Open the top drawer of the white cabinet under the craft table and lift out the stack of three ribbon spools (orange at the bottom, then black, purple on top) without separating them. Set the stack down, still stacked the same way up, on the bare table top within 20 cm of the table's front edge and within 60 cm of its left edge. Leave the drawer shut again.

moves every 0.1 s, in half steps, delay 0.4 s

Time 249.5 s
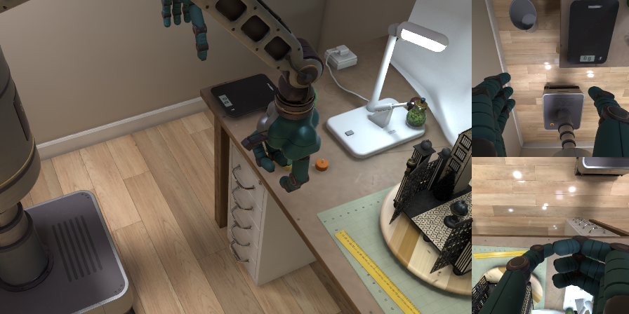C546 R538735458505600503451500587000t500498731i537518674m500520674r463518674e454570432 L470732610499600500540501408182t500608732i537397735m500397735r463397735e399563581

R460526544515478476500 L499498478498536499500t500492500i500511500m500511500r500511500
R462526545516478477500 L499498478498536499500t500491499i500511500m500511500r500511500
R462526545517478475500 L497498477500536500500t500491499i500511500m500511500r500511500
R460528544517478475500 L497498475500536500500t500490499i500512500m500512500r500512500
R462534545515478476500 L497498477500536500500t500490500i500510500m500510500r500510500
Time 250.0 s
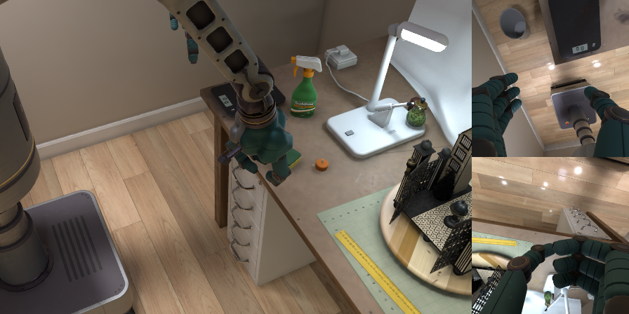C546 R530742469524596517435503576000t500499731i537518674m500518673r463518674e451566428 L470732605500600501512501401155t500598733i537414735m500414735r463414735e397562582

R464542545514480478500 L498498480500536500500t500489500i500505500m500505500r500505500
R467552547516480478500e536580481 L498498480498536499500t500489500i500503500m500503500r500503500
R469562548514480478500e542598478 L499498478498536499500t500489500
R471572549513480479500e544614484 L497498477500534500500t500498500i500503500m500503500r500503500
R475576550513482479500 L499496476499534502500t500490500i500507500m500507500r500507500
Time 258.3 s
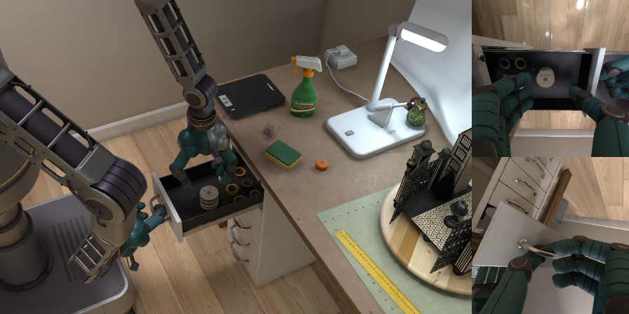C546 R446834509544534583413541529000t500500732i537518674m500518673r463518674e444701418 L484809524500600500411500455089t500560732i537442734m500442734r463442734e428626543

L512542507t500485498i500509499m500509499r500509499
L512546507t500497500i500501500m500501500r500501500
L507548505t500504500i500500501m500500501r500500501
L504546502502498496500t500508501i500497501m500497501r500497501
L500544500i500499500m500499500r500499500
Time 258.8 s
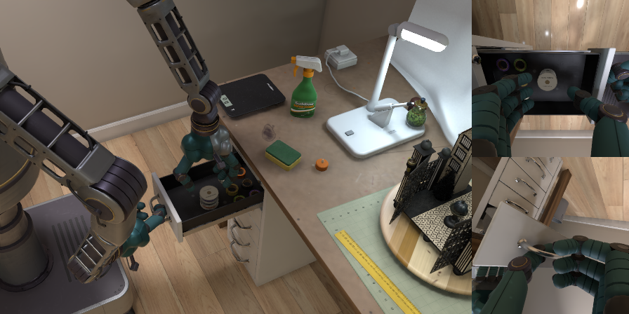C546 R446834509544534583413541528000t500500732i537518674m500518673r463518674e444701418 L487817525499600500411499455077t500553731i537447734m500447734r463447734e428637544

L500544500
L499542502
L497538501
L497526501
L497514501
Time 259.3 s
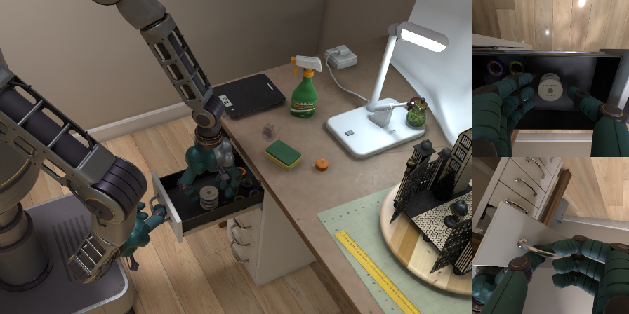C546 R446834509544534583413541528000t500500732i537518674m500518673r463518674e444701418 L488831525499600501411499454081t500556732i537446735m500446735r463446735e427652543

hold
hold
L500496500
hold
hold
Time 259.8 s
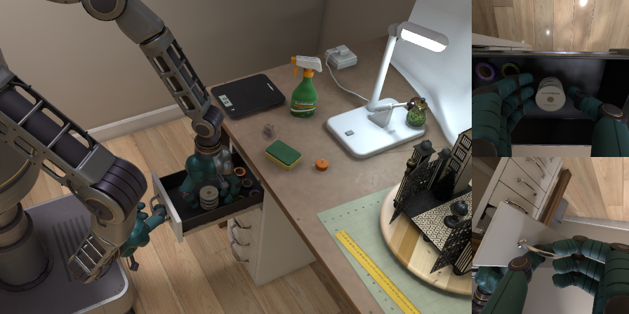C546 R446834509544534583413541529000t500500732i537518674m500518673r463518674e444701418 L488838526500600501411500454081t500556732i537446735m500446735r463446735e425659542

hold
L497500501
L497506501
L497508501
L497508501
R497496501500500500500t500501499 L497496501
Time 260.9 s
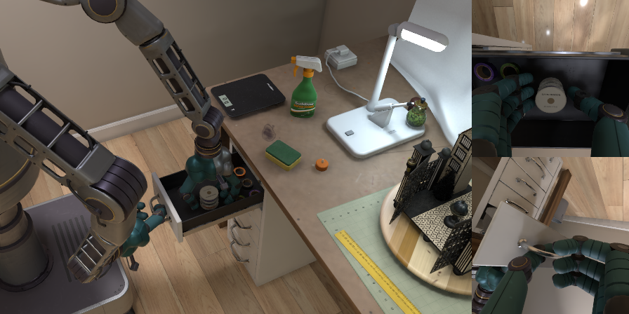C546 R446834509544535583413541528000t500500732i537518674m500518673r463518674e444701418 L489839526500600500411500454081t500557732i537447734m500447734r463447734e425661542

Lt500496500i500504500m500504500r500504500
L498496499t500495500i500505500m500505500r500505500
hold
Rt500500501 Lt500495500i500505500m500505500r500505500
Lt500495500i500505500m500505500r500505500
Lt500495500i500505500m500505500r500505500
Lt500495500i500505500m500505500r500505500
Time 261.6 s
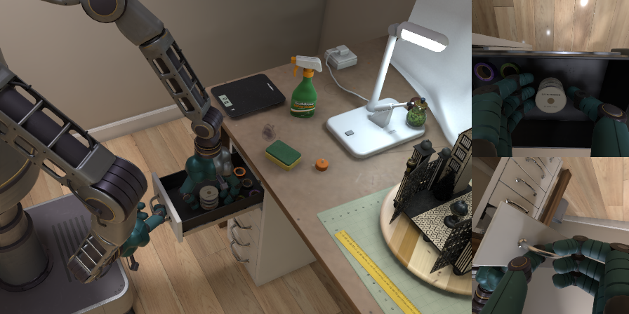C546 R446834509543534583413541528000t500500731i537518674m500518673r463518674e444701418 L488839526500600501411500454075t500554732i537450734m500450734r463450734e425661542

Lt500495500i500505500m500505500r500505500
Lt500495500i500505500m500505500r500505500
Rt500501499 Lt500501500i500505500m500499500r500505500
L497498501t500501500i500505500m500499500r500505500
Li500504500r500504500
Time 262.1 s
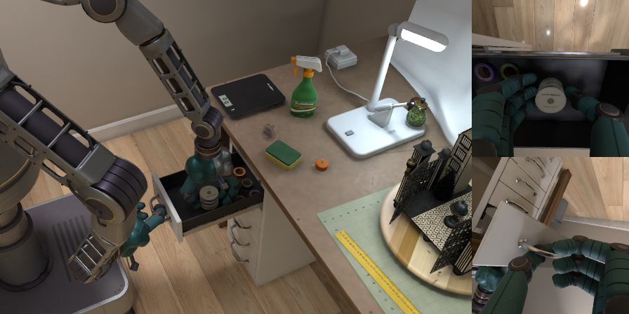C546 R446834509543534583413541528000t500500733i537518674m500518673r463518674e444701418 L488839525500600501411500454062t500548732i537457734m500457734r463457734e425661542

Li500504500r500504500
Li500504500r500504500
Li500504500r500504500
Li500504500r500504500
Li500504500r500504500
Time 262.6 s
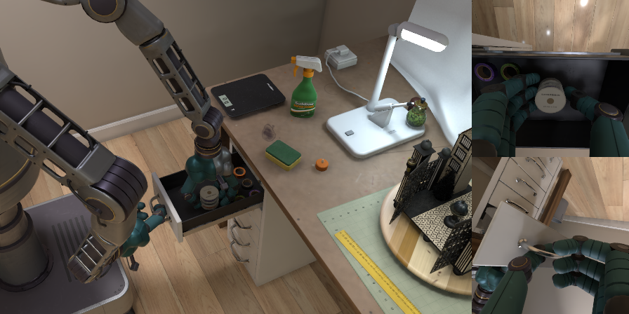C546 R446834509543534583413541528000t500500732i537518674m500518673r463518674e444701418 L488839526500600500411500454062t500547732i537464734m500456735r463464734e425661542

Li500504500r500504500
Li500504500r500504500
Li500504500r500504500
Li500504500r500504500
Li500504500r500504500
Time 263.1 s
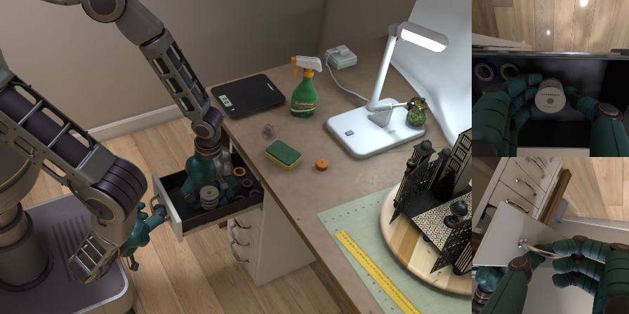C546 R446834509543534583413541528000t500500732i537518674m500518673r463518674e444701418 L488839526500600500411500454062t500547732i537470734m500456735r463470734e425661542

Li500504500r500504500
Li500504500r500504500
Li500499500r500504500
Li500499500r500505500
Lr500505500
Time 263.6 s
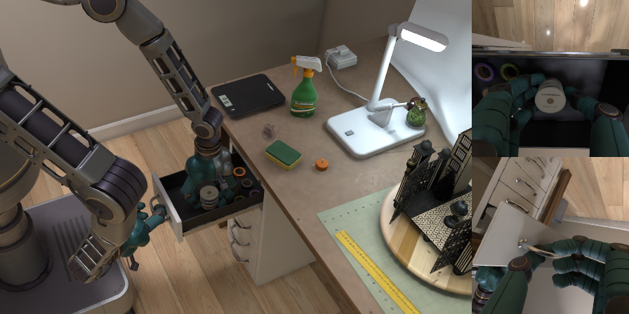C546 R446834509543534583413541528000t500500732i537518674m500518673r463518674e444701418 L488839526500600500411500454062t500547732i537476734m500456735r463476734e425661542

Lr500505500
Lr500506500
Lr500506499
Lr500507499
Lr500507499
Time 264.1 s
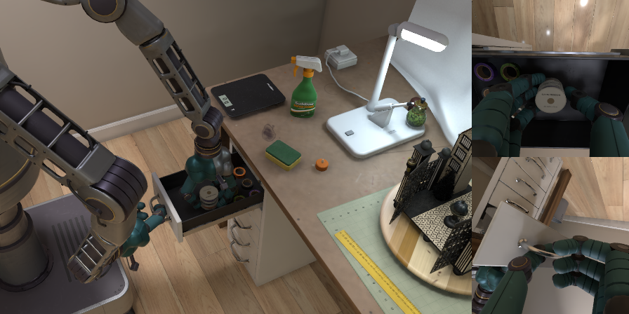C546 R446834509543534583413541528000t500500732i537518674m500518673r463518674e444701418 L488839526500600500411500454062t500547732i537476735m500456735r463480735e425661542

Lr500507499
Lm500501500r500502499
Lt500496499i500502499m500502499r500502498
Lt500495499m500503499r500503498
hold
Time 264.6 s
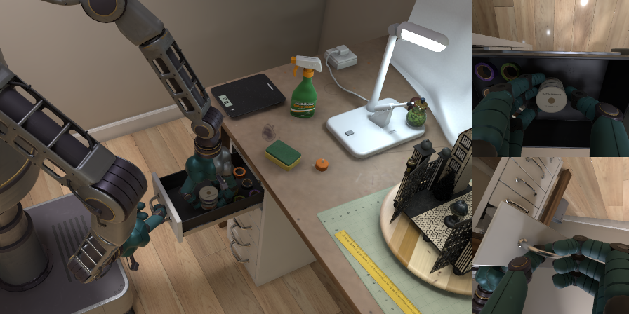C546 R446834509543534583413541528000t500500732i537518674m500518673r463518674e444701418 L488839526500600501411501454064t500549732i537476735m500456735r463485735e425660542

hold
L498490499
L498482499
L498468499
L498456499
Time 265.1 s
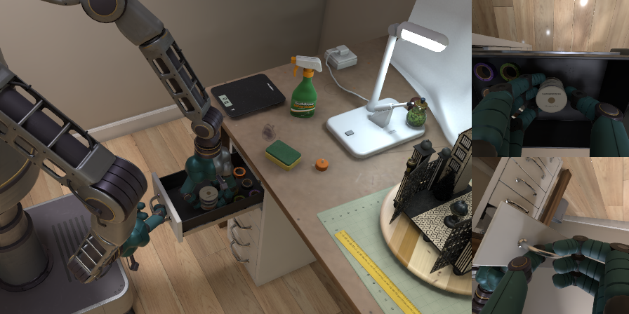C546 R446834509543534583413541528000t500500732i537518674m500518673r463518674e444701418 L488839526500600500411500454061t500548732i537476734m500458734r463485735e425661542

Rt500500501 L496440498
L496430498
L496416498
L494408498
Rt500500499 L496400498
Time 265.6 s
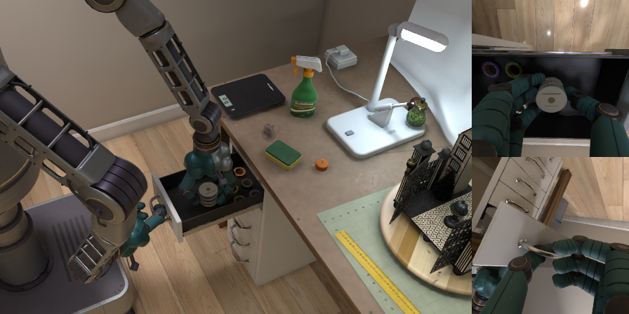C546 R446834509543534583413541528000t500500732i537518674m500518673r463518674e444701418 L488830525501600501411501454061t500548732i537476734m500458734r463485735e427649542

L496398500
L497398501
L497400501
L498400499
L499400502e486432522
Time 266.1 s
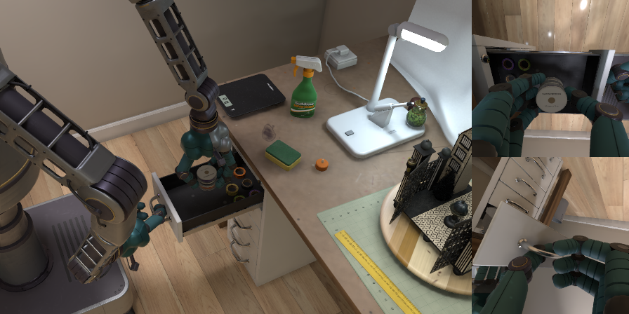C546 R446834509543534583413541528000t500500732i537518674m500518673r463518674e444701418 L487806525503600501411502454061t500548732i537476734m500458734r463485735e428623542

L501402503
L506408507
L516420509
L525432517
Rt500501500 L535446525
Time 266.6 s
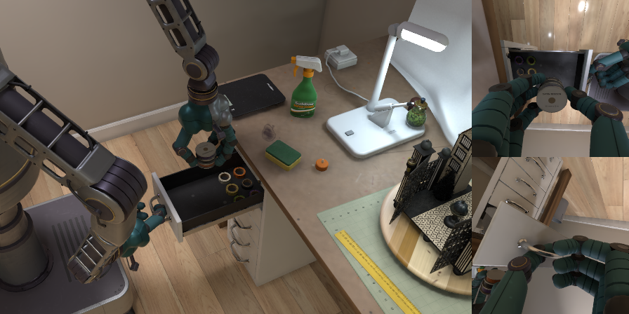C546 R446834509543534583413541528000t500500732i537518674m500518673r463518674e444701418 L487780525502600501411502454061t500548732i537476734m500458734r463485735e424600545

L544458534
L555472540
L563484546
L567494548
L567498548
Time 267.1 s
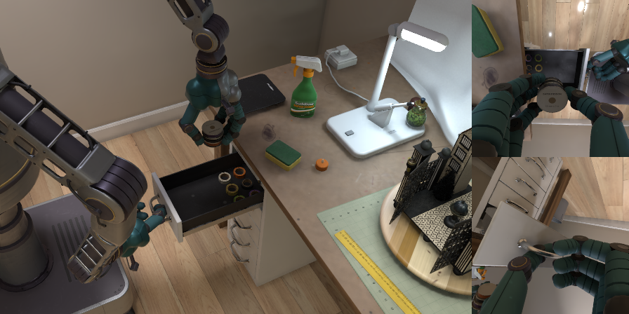C546 R446834509543534583413541528000t500500732i537518674m500518673r463518674e444701418 L495763530501600501411501454061t500548732i537476734m500458734r463485735e422593550

L560504543
L554510538
L541516530
L534520523
L522522514
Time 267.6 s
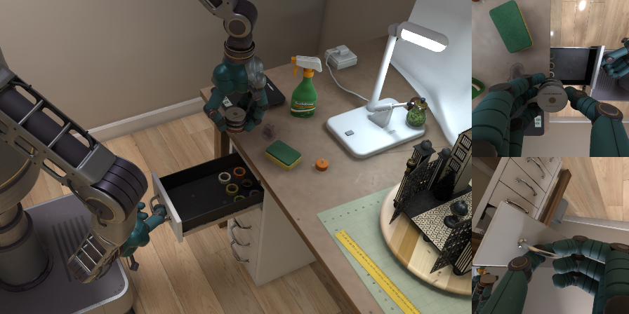C546 R446834509543535583413541528000t500500732i537518674m500518673r463518674e444701418 L513762542499600500411499454060t500548732i537476734m500458734r463485735e425607556

L511522509
L505520504
L501516503
L498510499
L498506499
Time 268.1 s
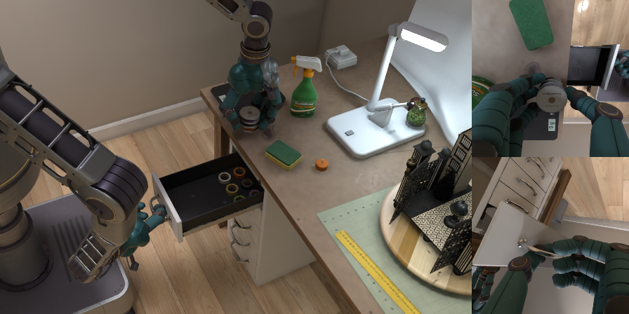C546 R446834509543534583413541528000t500500732i537518674m500518673r463518674e444701418 L521769548499600500411499454060t500548732i537476734m500458734r463485735e427621557

hold
hold
hold
Lr500502500
L496496500
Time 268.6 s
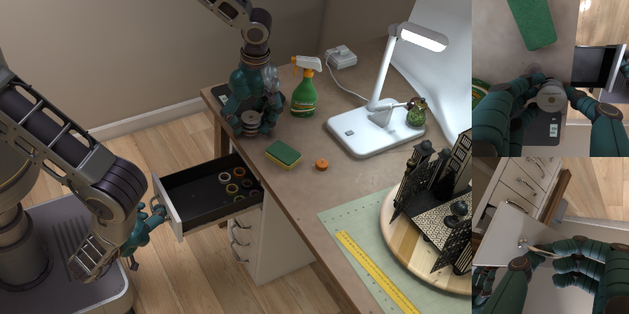C546 R446834509543534583413541528000t500500732i537518674m500518673r463518674e444701418 L522772548500600501411500454060t500548732i537476734m500458734r463485735e427624556

hold
L497498501
L497504501
L496508500
L497508501
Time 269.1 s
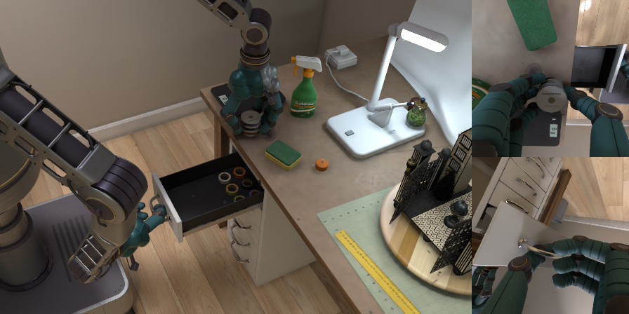C546 R446834509543534583413541528000t500500732i537518674m500518673r463518674e444701418 L521772548500600501411501454060t500548732i537476734m500458734r463485735e427623556

L499506502
L497506501
L496508500
L496508500
R497496501500500500500 L496496500
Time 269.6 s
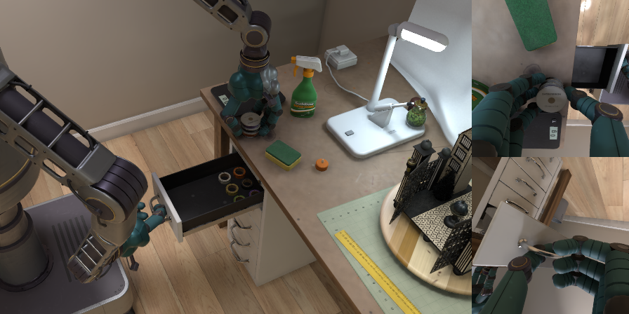C546 R446834509543534583413541528000t500500732i537518674m500518673r463518674e444701418 L522775548500600501411500454060t500548732i537476734m500458734r463485735e427626556

hold
hold
hold
hold
hold
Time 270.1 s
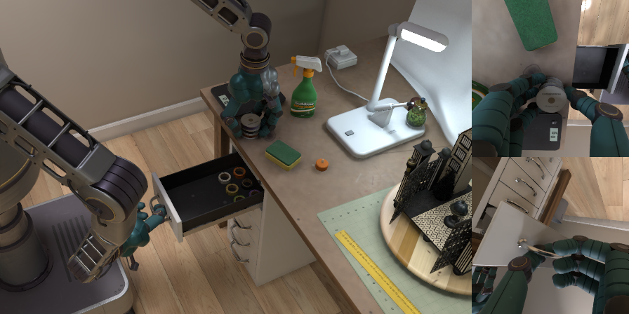C546 R446834509543535583413541528000t500500732i537518674m500518673r463518674e445700418 L522775548500600501411501454060t500548732i537476734m500458734r463485735e427627556

Lt500497500i500501500
Lt500499500r500501500
Lt500501500i500499500m500499500r500499500
R500498500 Lt500502500i500499500m500498500r500498500
Lt500502500i500498500m500497500r500497500
Lt500503500i500497500m500497500r500497500
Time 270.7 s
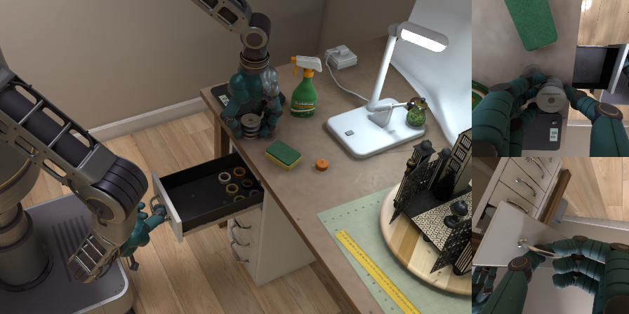C546 R446834509543535583413541528000t500500732i537518674m500518673r463518674e445701418 L522775548500600501411501454061t500548732i537476734m500458734r463485735e427626556

Lt500507500i500490500m500494500r500491500
Lt500514499i500480500m500489500r500480499
Lt500519499i500476500m500484500r500477499
Lt500512500i500479500r500476499
Lt500504500m500494500r500477500
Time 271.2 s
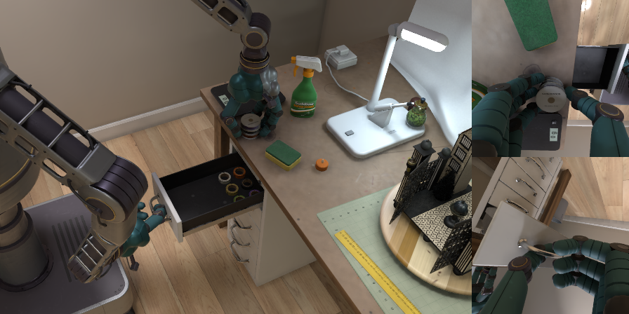C546 R446834509543534583413541528000t500500732i537518674m500518673r463518674e444701418 L521776548500600501411501454069t500552732i537472734m500454734r463481735e427627556

Lt500497500m500500501r500485500
Lt500495500m500503500
Lt500495500m500504500
Lt500495500
Lt500496500m500502500
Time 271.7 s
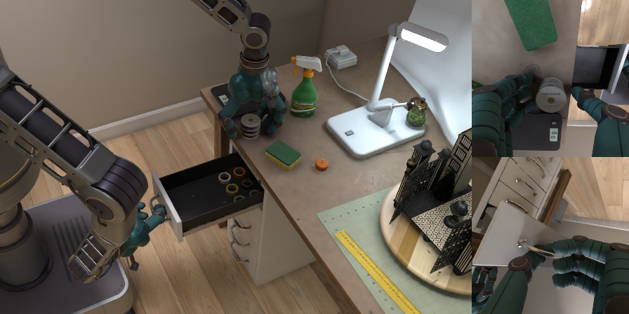C546 R446834509543534583413541528000t500500732i537518674m500518673r463518674e444701418 L521776548500600501411501454097t500566732i537445735m500440734r463447734e427627556

Lt500497500
hold
hold
hold
hold
hold
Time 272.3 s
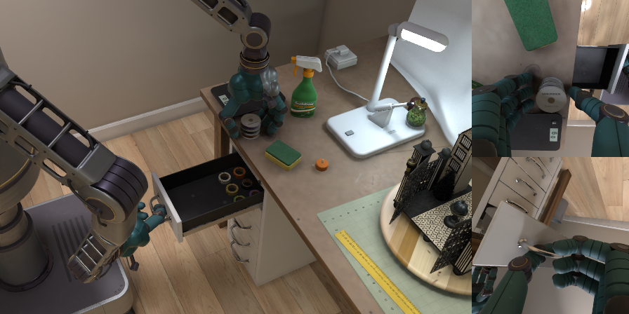C546 R446834509543534583413541528000t500500732i537518674m500518673r463518674e445701418 L521776548500600501411501454087t500559732i537445735m500444734r463445734e427627556

L496494500
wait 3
R508498506 L498488499
R523498512 L498478499
R546498524 L497462501
R566498534498500499500t500499500 L497448503
R582500543t500498500 L497436501
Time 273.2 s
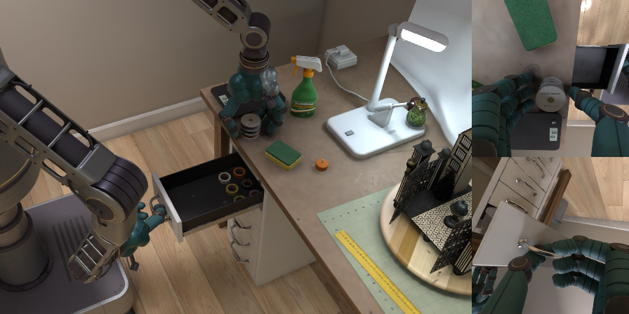C546 R446834509543535583413541528000t500500732i537518674m500518673r463518674e445701418 L521775548500600501411501454087t500559732i537445735m500444734r463445734e427626556

R587500545t500498501 L496428500
R589500546498500499500t500497501 L490426504
R588500544 L482426507
R588500544497502501500t500498501 L470428514499502502500
R588500544496502500500 L460428518
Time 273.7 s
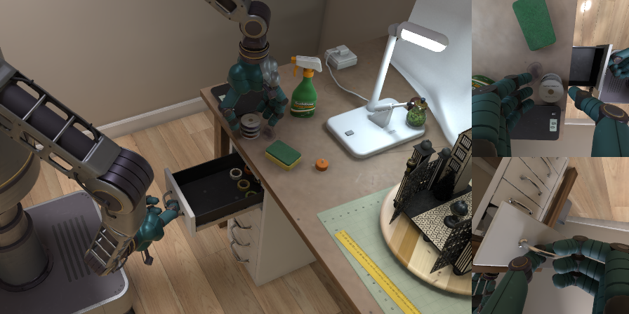C546 R462834517544534583414542528000t500501731i537518674m500518673r463518674e449698426 L521763548501600501411502454087t500559732i537445735m500444734r463445734e426613557

R589500546e510494539 L449430522
R588500544t500498501e506500537 L447432523
R586500543497502501500e506502544 L449438522
R582500541e503504545 L457446521
R573500537e499508539 L470460515
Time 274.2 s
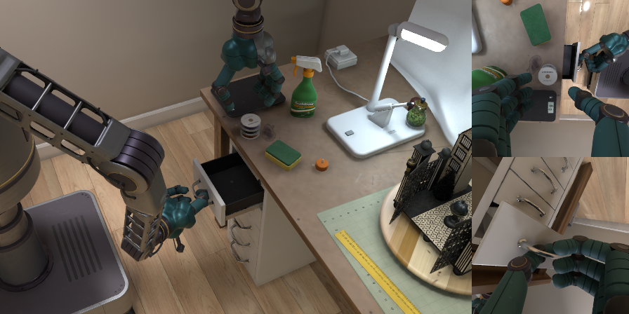C546 R485835529544535582414543527000t500500731i537518674m500518673r463518674e453695436 L515744551503600501411503455087t500559732i537445735m500444734r463445734e419590562

R559500529498502499500t500499501 L481476509
R542500520 L488490504
R529500514
R521500511 L497496501
R520500510
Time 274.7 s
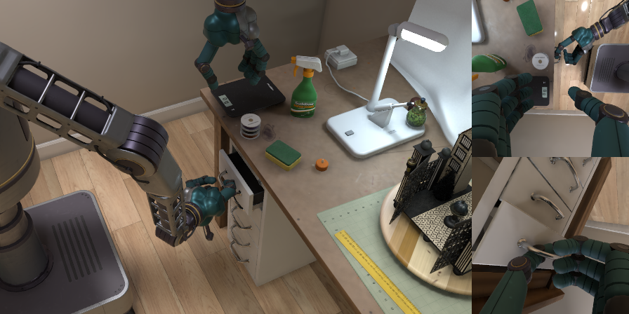C546 R506835540544536582414544527000t500499732i537518674m500518673r463518674e454695446 L504731555503600500411503455087t500559732i537445735m500444734r463445734e412576566

R516500509t500500501
R510500506
R504496500t500502500
R505490498
R506476492
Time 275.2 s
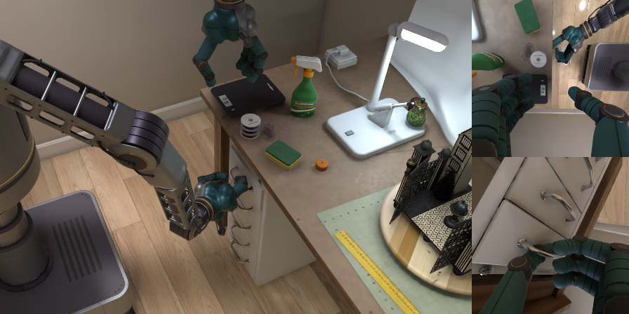C546 R514835544544537582414544527000t500498733i537518674m500518673r463518674e454696450 L503730556501600500411501455087t500559732i537445735m500444734r463445734e412577566

R505462483t500499500
R506454476
R502452475
R490452468
R478452460
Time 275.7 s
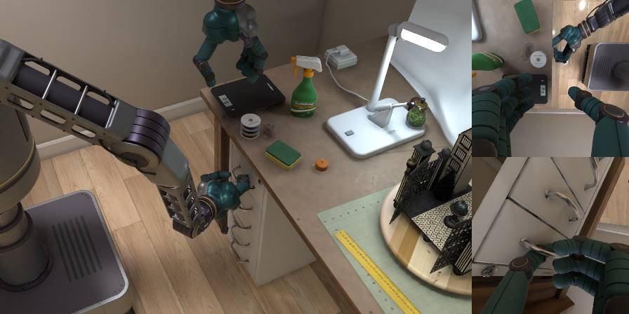C546 R516832543545537581415544527000t500501732i537518674m500518673r463518674e457691448 L503730556501600500411501455087t500559732i537445735m500444734r463445734e412577566

R464454452
R452456449
R450458449e504470450
R455464453
R466472466
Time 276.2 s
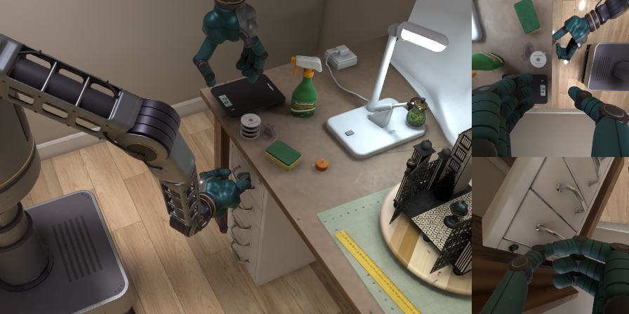C546 R514820534545538581415544528000t500500733i537518674m500518673r463518674e463677439 L503730556500600500411501455087t500559732i537445735m500444734r463445734e412577566

R478482480
R489490491
L497496503
hold
hold
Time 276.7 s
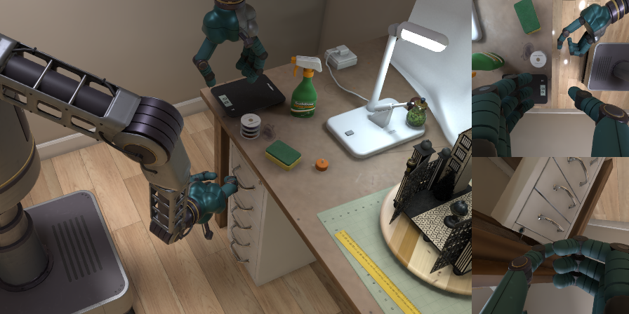C546 R503812522546537581415544528000t500500733i537518674m500518673r463518674e464670429 L503730556500600500411501455087t500559732i537445735m500444734r463445734e412577566

hold
hold
R497496501
L497498501
hold
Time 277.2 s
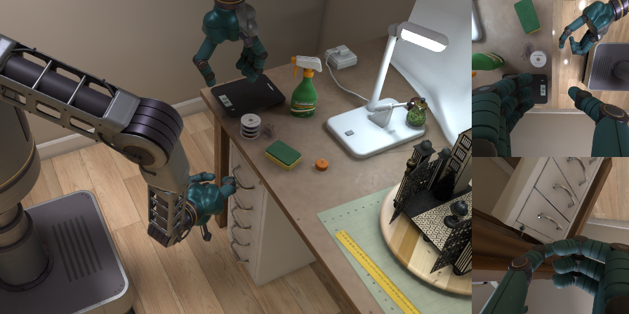C546 R502811521545536582414544527000t500500733i537518674m500518673r463518674e464670428 L503730556501600500411501455087t500559732i537445735m500444734r463445734e412577566

hold
hold
hold
hold
hold
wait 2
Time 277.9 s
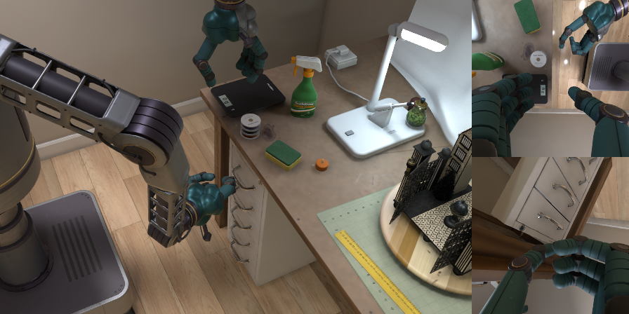C546 R502811521545536582414544527000t500500733i537518674m500518673r463518674e464670428 L503730556501600500411501455087t500559732i537445735m500444734r463445734e412577566

hold
hold
hold
hold
hold
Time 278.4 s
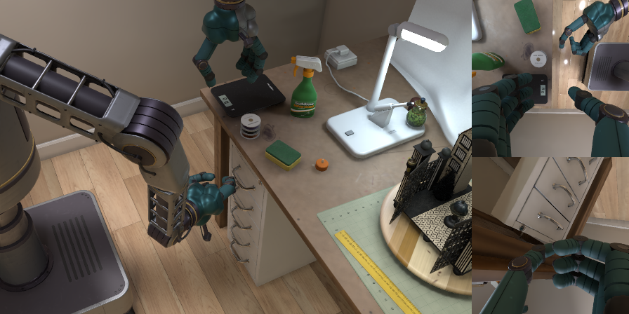C546 R502811521545536582414544527000t500500733i537518674m500518673r463518674e464670428 L503730556501600500411501455087t500559732i537445735m500444734r463445734e412577566

done
